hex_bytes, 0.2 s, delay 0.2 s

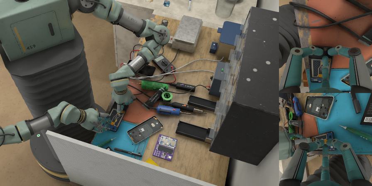R -133 1202 679, 63 74 23, -70 67 -26, 8, tips 0 -12 146, 10 6 146, -10 6 146. L -62 1243 805, 5 99 10, 97 -7 23, 15, tips 0 16 132, 13 -8 132, -13 -8 132. Base. Camera 1259, 1 82 58, 100 -1 0

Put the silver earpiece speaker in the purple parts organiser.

800800800800800800F1F800800800800800800800800800800800800800800800E52800800800800800800800800800800800800
